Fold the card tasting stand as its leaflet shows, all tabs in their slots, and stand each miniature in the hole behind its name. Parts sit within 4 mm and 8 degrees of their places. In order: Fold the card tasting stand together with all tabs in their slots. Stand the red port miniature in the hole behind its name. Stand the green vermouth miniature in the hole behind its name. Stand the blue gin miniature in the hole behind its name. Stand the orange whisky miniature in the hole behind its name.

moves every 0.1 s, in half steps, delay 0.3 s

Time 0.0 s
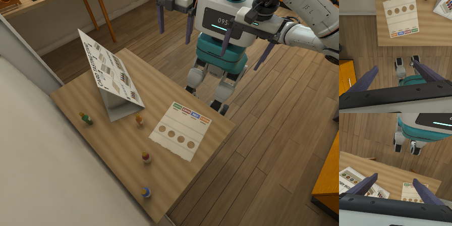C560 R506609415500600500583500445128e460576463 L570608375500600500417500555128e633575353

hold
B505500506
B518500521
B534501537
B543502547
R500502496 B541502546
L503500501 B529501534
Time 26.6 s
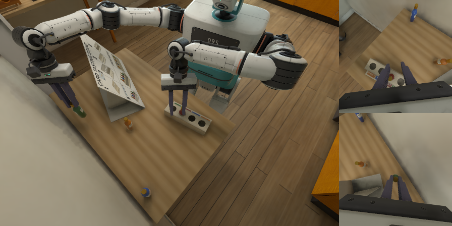C560 R407629335504597475401500487017e439585416 L507646327497592460400496498040e578576329

R596496455499496498500e513484487 L458500393486526504500
R598498458499494498500 L458500393486524504500
R600504465500494500500 L458500393486524504500e499520494
R603506474500492500500 L459500394483524503500e495518496
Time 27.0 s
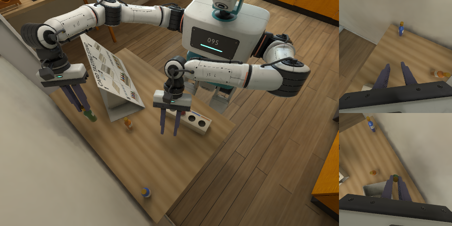C560 R425627326504597475401500485017e442580413 L499646307488588454401495516040e581581326

R606508491499490498500 L457498395483524503500e491524496
R606510510499490498500 L457504400485524502500e485530497
R600516527501488497500 L461508407485522502500e481532499
R596520541501486497500 L468514421485518502500e482532501
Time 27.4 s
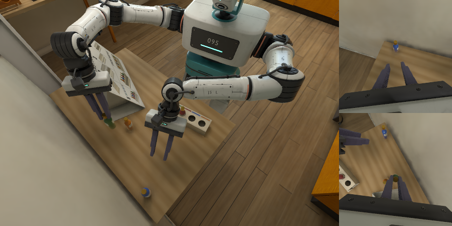C560 R447629321505597475402500479017e444579411 L490646283479583448406496533040e579585325

R591520553501486497500 L474522441488512503500e485530502
R588520559500484500500 L483524459491508501500
R587522561502484499500 L489518477494506501500
R587522561502486499500 L493510488
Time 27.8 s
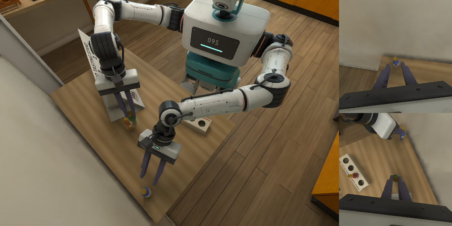C560 R469633329508597475405500470017e441578417 L484649266471578444411499545040e575592325

R587522561501486497500e498494513
R583522558502484499500e500492507
R578522554502486499500e502496499
R569522546502488499500e504496495
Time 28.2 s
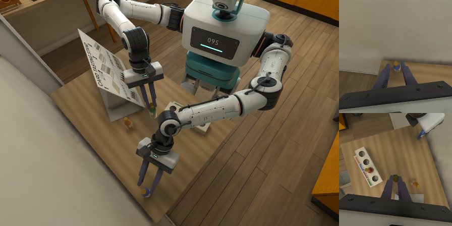C560 R488638342510596476409500459017e440577421 L482651263470576443412500547040e573595325

R552522537502490499500e504496495
R536516525
R524510516500496500500
R514506508
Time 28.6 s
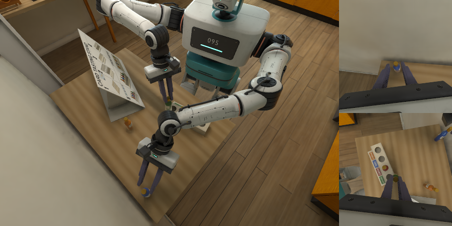C560 R502643352512597478413500451017e441576420 L482651263470576443412500547040e573595325

hold
hold
hold
hold
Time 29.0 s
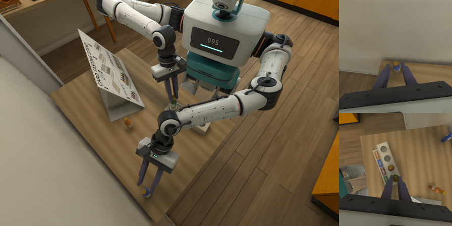C560 R506644354513597478414500449017e441576419 L482651263470576443412500547040e573595325

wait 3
R497500502 L495514491
R496500505 L490526483500502500500
R495504503 L486530480
R498508501 L490524483500500500460
R500518500 L494516490
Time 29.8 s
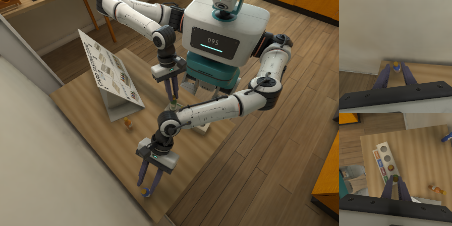C560 R505644355513597478414500450017e441576420 L481653261469576443412500547040e572597326

R500528500 L498504497500500500500
R501542502
R501548502
R500544500
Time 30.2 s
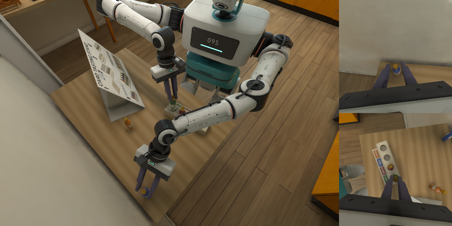C560 R505647355513597478414500450017e440577419 L479658258469577444412500548040e568601328

R500532500
R501518502
R500504500
hold
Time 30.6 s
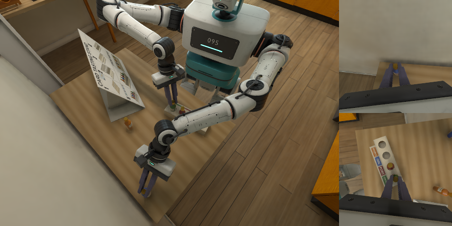C560 R505657355513597478414500450017e439582418 L479657259469577444412500548017e568601328

hold
R500500500499500498523
hold
R500500500500500500500
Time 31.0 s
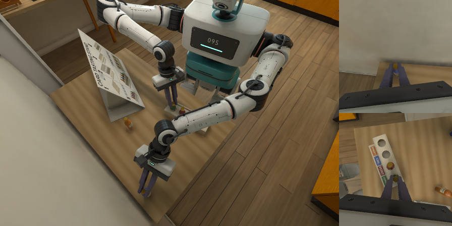C560 R505658355513597478414500449017e439582417 L479657259469577444412500548017e568601328

hold
hold
hold
R500496500 L500494500500502500500
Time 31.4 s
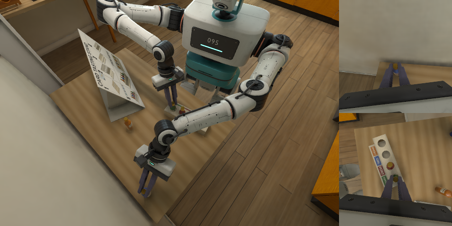C560 R505658355513597478414500449036e439582418 L479657259469577444412500548017e568601328

R499486503 L501484502500506500500
R494470506 L504464507500512500500
R487450510e498478524 L508444514500518500500
R468448500504496502500 L515436526500524500500
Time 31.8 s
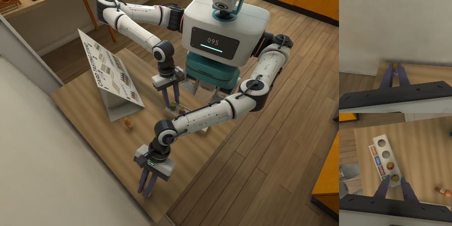C560 R505657355513597478414500450040e439582418 L479657259469577444413500549017e569600327

R439462483506490506500 L522448541500530500500e572462472
R419480469510488508500 L529468550502534499500e582470473
R412494461511488510500 L535484560502534499500e587486474
R410500458511486510500 L538494566502534499500e583494479
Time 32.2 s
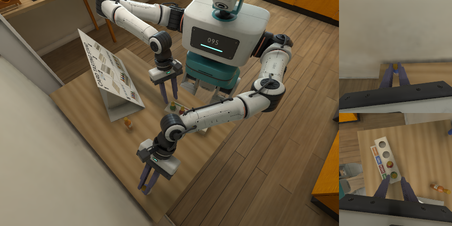C560 R500648355513597479415500448040e438579423 L482645263460576449421500562017e581592322

R410502458511486510500 L537498567502534499500e577498485
R408502459510486508500 L537498567502534499500e570500489
R408502459510486508500 L538498566502534499500e569504492
R414506460510488508500 L538500566503534501500e564506495
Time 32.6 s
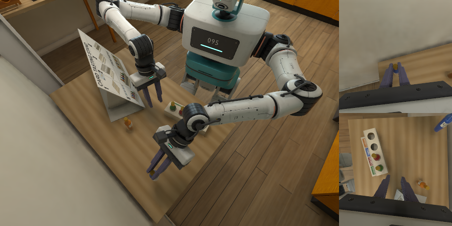C560 R480646347508599488421499439040e439581420 L490642276449577461439501580017e599590317

R425512463508488509500 L537500567503534501500
R439518471507490508500 L537500567500534500500
R455522478504494507500 L538500568500534500500
R468520484503496505500 L538498568502534499500
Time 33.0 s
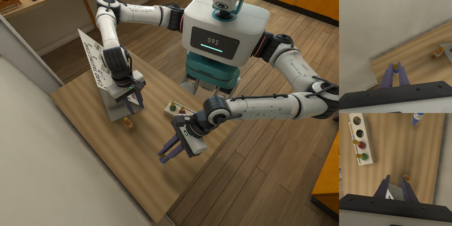C560 R460647337504600497428501430040e441583413 L499641292440577477464500593017e614591316

R480514489502496503500 L538498566502534499500
R490508494 L538500566502534499500e541510506
R496504498 L537500567502534499500e536508507
L537498567502534499500e536510507
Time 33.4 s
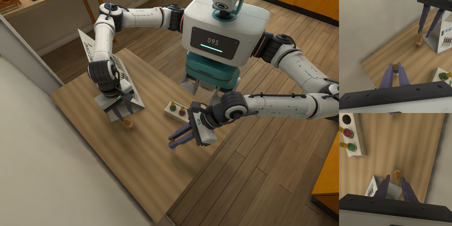C560 R452651334501600501431501428040e443586408 L507641307436577492489501599017e625594317

L538498566502534499500e529512506
L538498566500534500500e527510507
L537500567500534500500
L536502562502532499500
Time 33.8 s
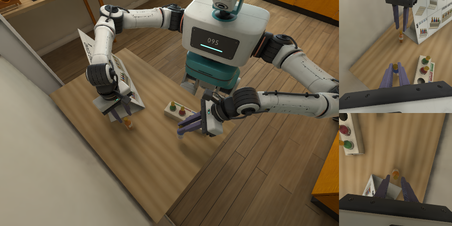C560 R451652334501600501431501427040e443586408 L514640319436577507511500599017e633596318

L533506557502530499500
L528508548500526500500
L522510538500520500500
L516510528502516499500
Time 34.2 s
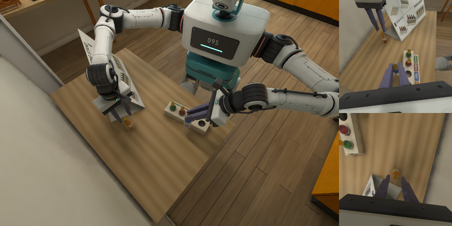C560 R451652334501600500431501427040e443586408 L523640333440577522535500594017e638599320

L510508517502510499500
L505506509500506500500
hold
hold
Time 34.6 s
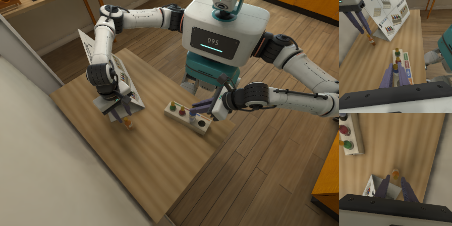C560 R451652333501600500431501427040e443586408 L527643341444577531548500587017e639601320

hold
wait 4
R500514500 L499502503
R500528500 L500506504
R498534501 L499518503
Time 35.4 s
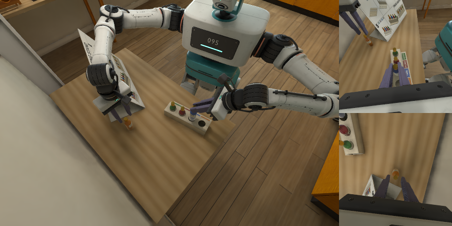C560 R451652334501600500431501427040e443586408 L527643341445577532550500587017e639601320

R500528500498500501460 L500530500e503506501
R499516498 L500540500e503508501
R500506500 L500546500
L500542500
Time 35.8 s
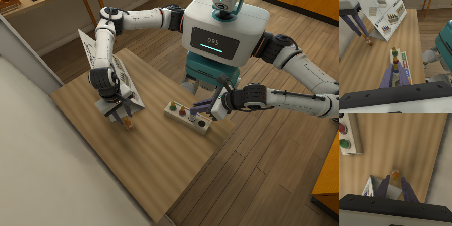C560 R451657334501600500431501427040e442589408 L527646342445577532550500587017e639602320

L500532500
L500516500
L500506500
hold
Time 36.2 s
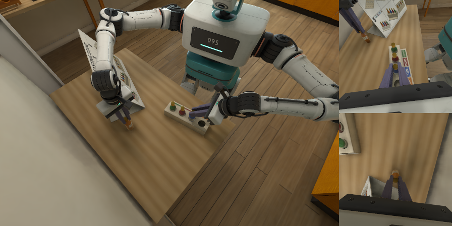C560 R451659333500600500431500428017e442589408 L527656342445577532550500587017e640606320

hold
L500500500500500500523
hold
hold
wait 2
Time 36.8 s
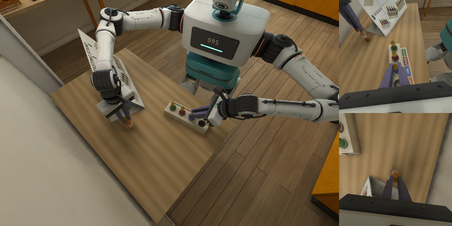C560 R451659333500600500431500427017e442589408 L527657342444577532550500587017e640606320

hold
R500496500 L503494498
R503486501500496500500 L510484497
R509464499500490500500 L522468490
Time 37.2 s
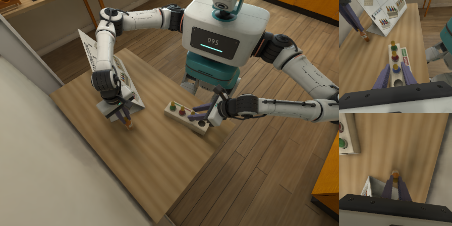C560 R451659333500600500431500427017e442589408 L527657342444577532550500587040e640606320

R516444500500484500500 L537450480499500498500
R531436498500478500500 L558452468495498491500
R551444496501472502500 L580468458487498482500
R569462492501466502500 L596486450480500474500e539474523
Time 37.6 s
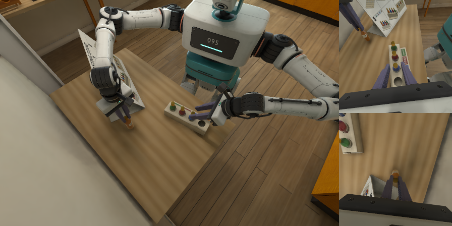C560 R453652333500600500436500423017e443586408 L532650339445577531549500587040e644604322

R583482491502464499500 L601498447476500470500e535472524
R585494492501466497500e525488476 L603504446475498469500
R585498492500466500500 L604506448476498468500
R587496491500464500500 L604504448476498468500
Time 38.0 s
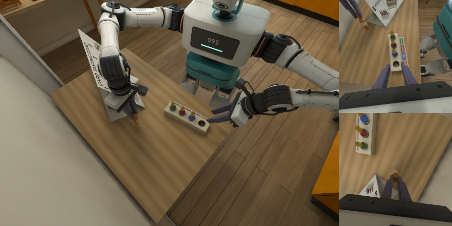C560 R470643332500600500460500408017e448582404 L554646328460590517549505587040e653599327

R589498490499464498500 L603506446475498469500
R588498488499466498500 L600504448475498469500
R586496489500466500500 L594504452476498470500
R587496491500466500500 L581504457480498474500
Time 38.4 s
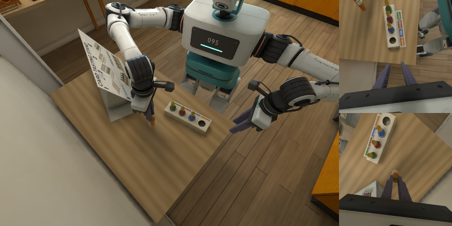C560 R489643330500600500486500401017e454580398 L576646317481598500549510587040e659598332

R587496491500466500500 L566504466485498479500
R586496489499466498500 L547502477488498484500
R587498491499464498500 L530502485491500489500
R588498492500464500500 L517500493
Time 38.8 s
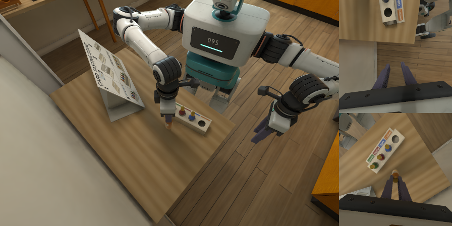C560 R505642328499600500508500400017e464580390 L591647309497599488549513586040e664599336

R588498495500466500500 L507500496498500497500
R582502505500468500500e548494483 L502500499
R572506520499470498500
R559508533499476498500
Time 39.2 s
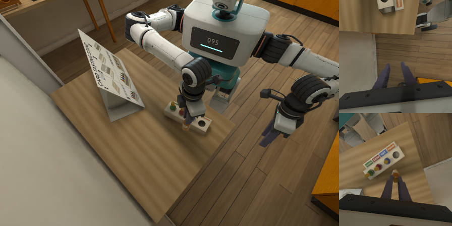C560 R525642326500600501535501406017e477580383 L596647307502599483550514586040e665599336

R543510537499482498500
R525508531500488500500
R515506521502494499500
R509504511502498499500
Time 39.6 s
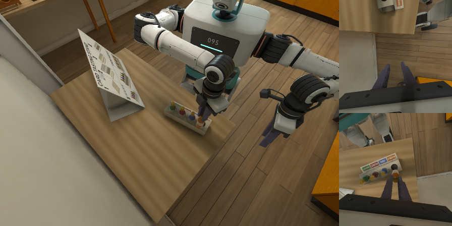C560 R538644332500600499552500414017e481579381 L596647307502599483550513586040e665599336

R503502505
hold
hold
hold
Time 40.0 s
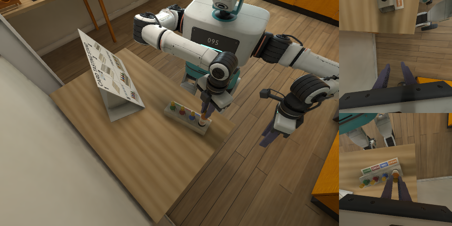C560 R540645335500600500554500416017e481580381 L596647307502599483550513586040e665599336

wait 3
R498502497
R497506495
R498518497
R500530500
R500542500
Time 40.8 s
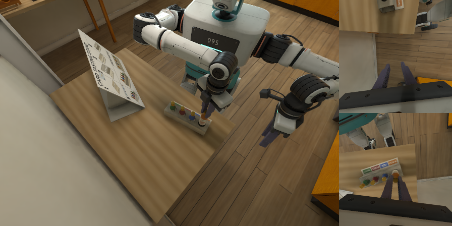C560 R540645335500600500554500416017e481580381 L596647307502599483550514586040e665599336

R500548500
R500542500
R500532500
R500516500
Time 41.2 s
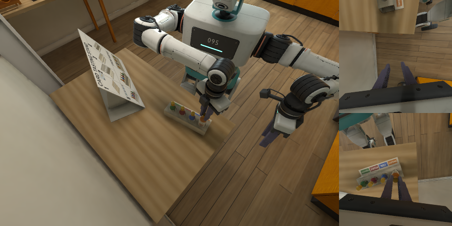C560 R540652334500600500554500416017e480584380 L596647307502599483550514586040e665599336

hold
hold
R500502500500500500523
hold
